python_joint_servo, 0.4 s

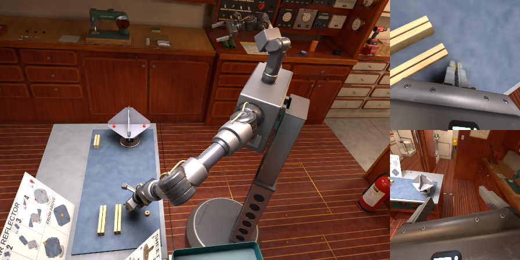R joints -2 83 54 121 -67 16 -98, 462 -450 1417, 81 48 -35, 58 -74 34, 110. L joints 69 74 -122 99 -7 -17 -86, 460 512 868, 51 -8 -86, -15 -99 0, 4. Torso joints 870. Base. Camera -5 1141 2018, 23 -73 -64, -91 -40 13
right.servo_j([-0.043, 1.451, 0.941, 2.110, -1.164, 0.284, -1.718])
right.gripper.move(0.110)
left.servo_j([1.210, 1.286, -2.129, 1.722, -0.124, -0.293, -1.505])
left.gripper.move(0.004)
torso.move(0.870)
base.move(0.000, 0.000, 0.000)

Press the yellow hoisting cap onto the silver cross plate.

right.servo_j([-0.042, 1.450, 0.941, 2.110, -1.165, 0.284, -1.718])
left.servo_j([1.239, 1.312, -2.117, 1.754, -0.164, -0.300, -1.504])
left.gripper.move(0.000)
base.move(0.000, 0.000, -0.001)
